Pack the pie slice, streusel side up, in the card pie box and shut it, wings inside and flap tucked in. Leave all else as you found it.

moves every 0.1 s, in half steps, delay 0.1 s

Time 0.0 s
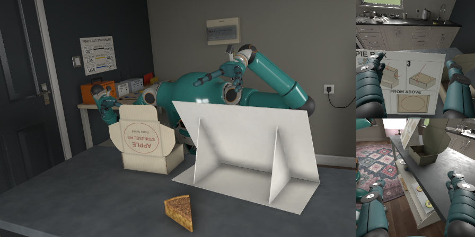C515 R424584609554536424423486438126t500425646i512574647m488574647e400622700 L528543500440531427422498563126t500575645i512426647m488426647e614578543

hold
R500496500e498492506 L500494500
R500484500e498474514 L501482502e510476509
R499468502e499456518 L501466502e515456514
R501454502498500501500e499442518 L501454502498500501500e516442517
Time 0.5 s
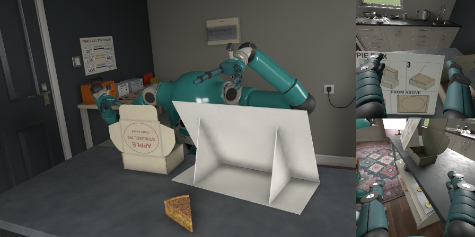C515 R424581609554536424423486438126t500425646i512574647m488574647e400619701 L528540500440531427422498563126t500575645i512426647m488426647e615576543

R502444501e496436515 L501444502e516434519
R500446500e497438512 L501444502e512434516
R499450502e499444510 L501448502e510438515
R499458502e504452509 L501458502e510448515
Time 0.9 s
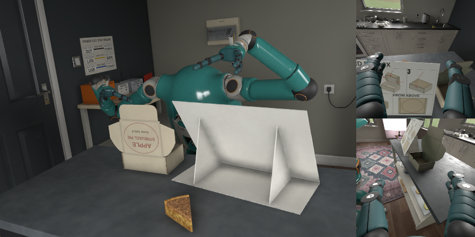C515 R424568610554535424423485438126t500425646i512574647m488574647e399603704 L528527501439530426422498563126t500575645i512426647m488426647e619559548

R500456500e504450509 L501456502e510446515
R500454500499500502500e504446509 L501452502498500501500e512442518
R500454500e505446512 L502452501e513438520
R500456500e507448512 L500456500e515436523
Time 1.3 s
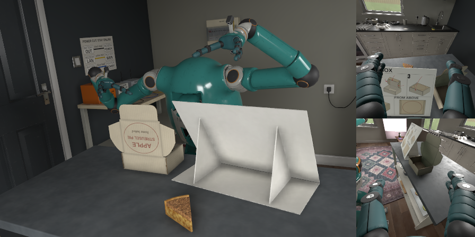C515 R424560610554535424423484438126t500425646i512574647m488574647e400595706 L528518501439529426422498563126t500575645i512426647m488426647e621550551

R500460500e509448513 L500460500e514434524
R500466500e510450515 L499468498502500499500e514438524
R499480498502500499500e513458514 L498482493e511450522
R497498497e510474511 L496500491502500499500e505472512
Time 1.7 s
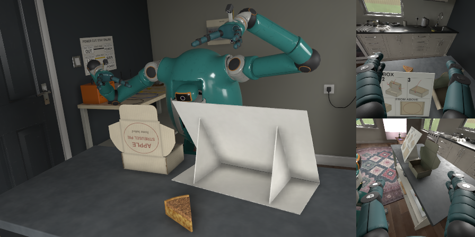C515 R424551610555535424423484438126t500425646i512574647m488574647e402581709 L528509501439530426422498563126t500575645i512426647m488426647e624533557

R497506497502502499500 L496512493502500499500e501490504
R499506498502502499500
L499494502500500500500
L501492502
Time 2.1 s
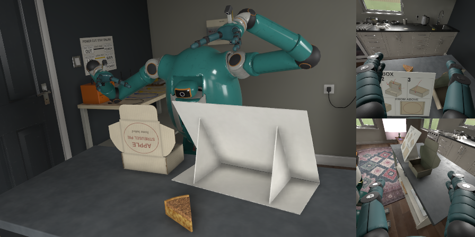C515 R424552609554536424423486438126t500425646i512574647m488574647e403580710 L527511499440532427422498563126t500575645i512426647m488426647e624532557

Rt500501500i500499500m500499500
R505502491502504501500t500503501i500498501m500498501
R513512474508512500500t500508503i500494502m500494502
R521518460513520499500t500503501i500499501m500499501
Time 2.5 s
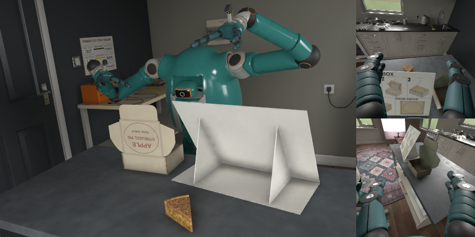C515 R425554607551538423420488441126t500428647i512572647m488572647e402578710 L527511500440532427422498563126t500575645i512426647m488426647e624532557

R523522452515524498500t500512504i500491503m500491503
R524524450515524498500t500499498i500499499m500499499
R524524450515524498500t500500497i500498498m500498498
R524522450515526500500t500497497
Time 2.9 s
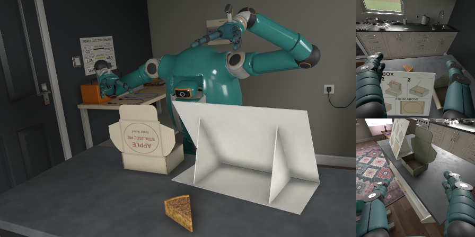C515 R429559596538546420411495455117t500433647i512567648m488567648e397570707 L528511500440532427422498563126t500575645i512426647m488426647e624532557

R524522450515526500500t500501498i500499498m500499498e471458453
R524524448515526498500t500504500i500497500m500497500
R524526448515524498500t500505500i500495500m500495500
R524522450515524500500t500504500i500495500m500495500
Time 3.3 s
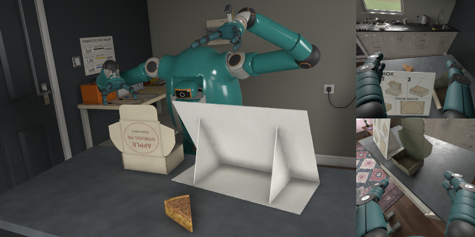C515 R434565585524555420404500472112t500435646i512565647m488565647e391562694 L528511500440532427422498563126t500575645i512426647m488426647e624532557

R524524450515526498500t500504500i500495500m500495500
R524524448515526498500t500507500i500496500m500496500
R524524448517524498500t500502500i500495500m500495500
R524524448516524500500t500507500i500495500m500495500
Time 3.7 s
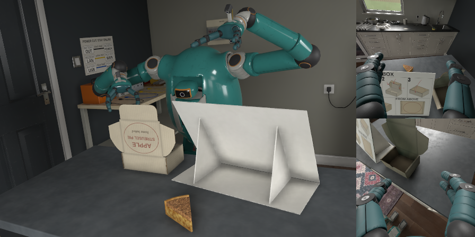C515 R439570574510564424401504490101t500441646i512559647m488559647e391564672 L528511500440532427422498563126t500575645i512426647m488426647e624532557

R524524448516524500500t500501500i500495500m500495500
R524524448515526498500t500508500i500495500m500495500
R524524450515526498500t500507500i500495500m500495500
R524526450517524498500t500508500i500495500m500495500
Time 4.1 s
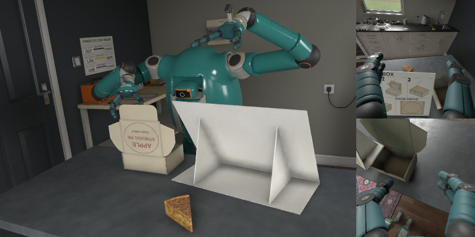C515 R443576564497572431401505509089t500447646i512553647m488553647e396566651 L528511500440532427422498563126t500575645i512426647m488426647e624532557

R524526448516524500500t500506500i500495500m500495500
R524526448515524500500t500506500i500495500m500495500
R524524448515524500500i500495500m500495500
R522524448515524498500t500505500i500495500m500495500
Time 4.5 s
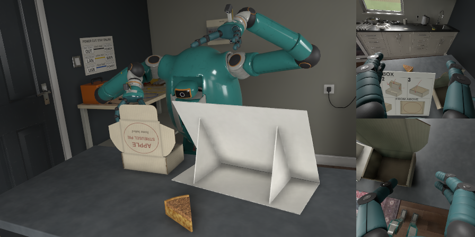C515 R448581552486580442404503527076t500454646i512548647m488548647e406566633 L528511500440532427422498563126t500575645i512426647m488426647e624532557

R524526448515524498500t500500499i500495500m500495500
R521524454515524500500t500505500i500495500m500495500
R519520460513520499500t500501500i500495500m500495500
R512512472506512500500t500504500
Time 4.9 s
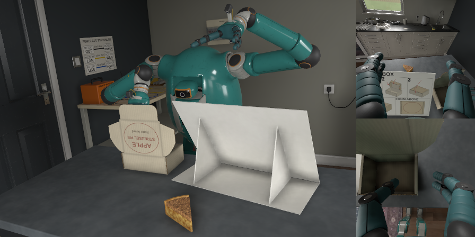C515 R452586544479585453409501542069t500457645i512543647m488543647e414565622 L528511500440532427422498563126t500575645i512426647m488426647e624532557

R505504489502506501500t500511498i500491499m500491499
Rt500501500i500499500m500499500
Rt500507500i500494500m500494500
Rt500499501i500499501m500499501
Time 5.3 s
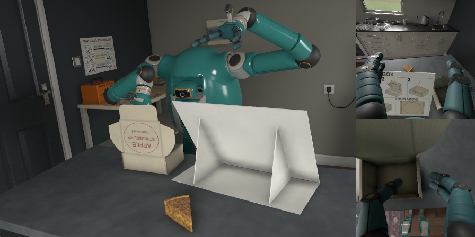C515 R453587541477586455411500546057t500463645i512537646m488537646e419564618 L528511500440532427422498563126t500575645i512426647m488426647e624532557

R498506499i500499500m500499500
R495514497t500501500i500499500m500499500
R491520495t500503500i500498500m500498500
R491522495t500508499i500495499m500495499
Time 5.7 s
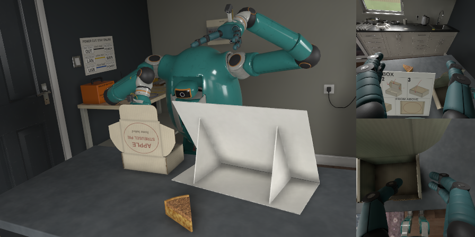C515 R452590541477586455411500546053t500465645i512535647m488535647e418565619 L528511500440532427422498563126t500575645i512426647m488426647e624532557

R491520495t500502500i500498500m500498500
R491520495t500511498i500491499m500491499
R490520497t500502500i500497500m500497500e494504509
R492522498t500501500i500499500m500499500
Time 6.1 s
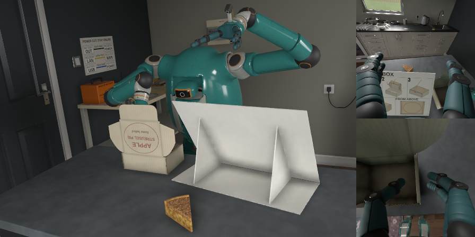C515 R450594540477586455411500546039t500473644i512529646m488529646e418567620 L528511500440532427422498563126t500575645i512426647m488426647e624532557

R493520496t500508498i500493499m500493499
R493522496t500502501i500497501m500497501
R493524494500498500500t500503501i500496501m500496501
R494528492t500501502i500497501m500497501
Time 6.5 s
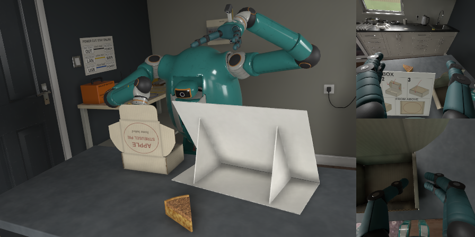C515 R448599539477586455411500545033t500476645i512526647m488526647e418569622 L528511500440532427422498563126t500575645i512426647m488426647e624532557

R494528492t500503501i500495500m500495500
R496528493t500503499i500497499m500497499
R497522495t500510497i500492498m500492498
R499512498t500501500i500499500m500499500
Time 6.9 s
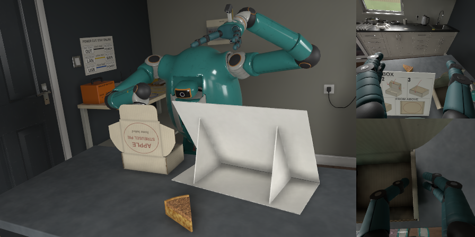C515 R447605537477587455411500545024t500480645i512521646m488521646e418572623 L528511500440532427422498563126t500575645i512426647m488426647e624532557

Rt500505499i500496499m500496499
Rt500496501i500501501m500501501
Rt500499501
Rt500501501i500497501m500497501
Rt500501500i500499500m500499500
Rt500506498i500495499m500495499
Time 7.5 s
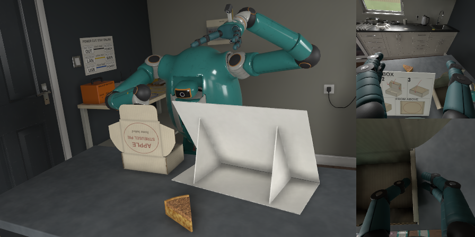C515 R447605537477586455411500545022t500481645i512519647m488519647e418572623 L528511500440532427422498563126t500575645i512426647m488426647e624532557

Rt500502499i500498499m500498499
Rt500507498i500495498m500495498
Rt500498501i500501500m500501500
Rt500503500i500497500m500497500
Rt500507497i500494498m500494498
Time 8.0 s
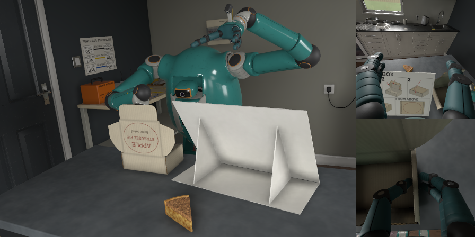C515 R447605537477586455411500545012t500486644i512515645m488515645e418572623 L528511500440532427422498563126t500575645i512426647m488426647e624532557

Ri500493498m500493498
Rt500500501i500499501m500499501
Rt500499501i500501501m500501501
Rt500505498i500496499m500496499
Rt500512495i500492497m500491497
hold
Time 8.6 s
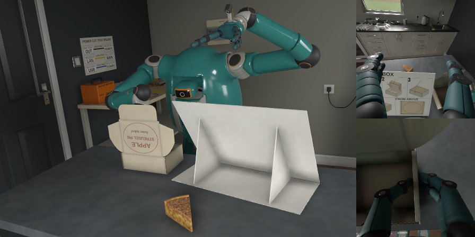C515 R447605537477586455411500545005t500489643i512512645m488512645e418572623 L528511500440532427422498563126t500575645i512426647m488426647e624532557

Ri500491497m500491497
Rt500511496
R485498500
R465496499500498500500
R440496501500494500500e466488526
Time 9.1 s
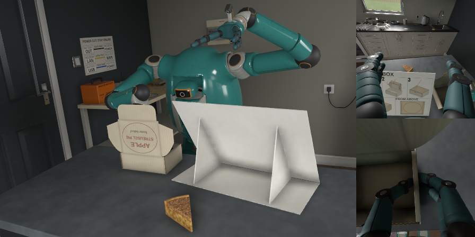C515 R445605537477586455411500545005t500490644i512512646m488512646e418572623 L528511500440532427422498563126t500575645i512426647m488426647e624532557

R423498500500492500500i500490496m500490496e460486535
R413498500500492500500e461488537
R413500502499492498500e464490536
R413500502498494499500e466490534
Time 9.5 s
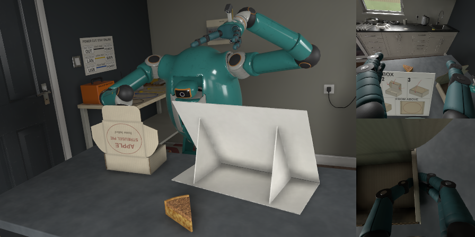C515 R427605537480587454408500539005t500490644i512511646m488512646e408569631 L528511500440532427422498563126t500575645i512426647m488426647e624532557

R411498501500494500500e471488530
R411498499500492500500e476486527
R411500499500492500500
R411500501498492499500t500512494
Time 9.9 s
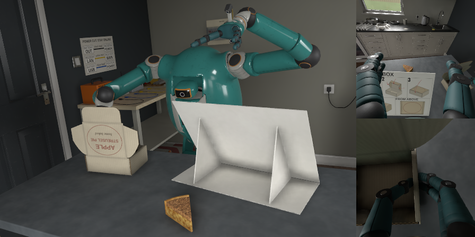C515 R410604537483587453406500535005t500490644i512511646m488512646e404567636 L528511500440532427422498563126t500575645i512426647m488426647e624532557

R411500501498492499500 L500502500
R415500500500492500500
R423500500500494500500
R434500501499496502500
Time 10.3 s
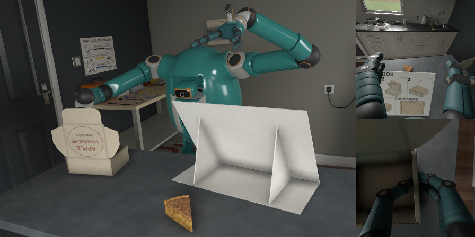C515 R390605537486587452404500529005t500490644i512511646m488512646e401564640 L528511500440532427422498563126t500575645i512426647m488426647e624532557

R448502501499496502500
R467502499
hold
R498498499
